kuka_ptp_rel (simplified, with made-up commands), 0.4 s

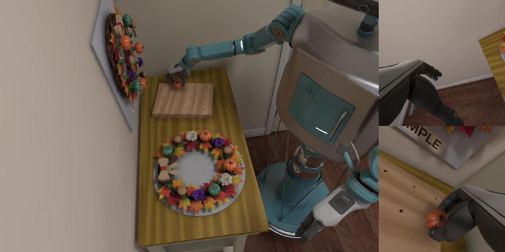R joints -16 40 33 86 23 -58 36, 297 -671 68, 0 0 -100, 54 -84 0, 44, tips 15 18 124, 21 76 125, 4 77 125. L joints 120 67 -109 134 66 -73 72, 421 250 357, 0 0 -100, -100 0 0, 96, tips 15 12 123, 21 -106 124, 4 -106 125. Torso joints 405. Base. Camera 743 291 1046, -27 -55 -79, -83 55 -10

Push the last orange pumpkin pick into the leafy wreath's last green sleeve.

R: PTP_REL {A1 -1.54, A2 1.17, A3 2.16, A4 3.80, A5 1.54, A6 -3.60, A7 0.07}
R: GRIP(29.2)
R: SET_thumb({thumb_x -0.2, thumb_y -7.6, thumb_z 2.5})
R: SET_index({index_x 0.4, index_y 3.9, index_z 1.4})
R: SET_middle({middle_x -0.2, middle_y -0.5, middle_z 1.4})
L: PTP_REL {A1 0.01, A2 0.06, A3 0.00, A4 0.03, A5 0.00, A6 0.01, A7 -0.03}
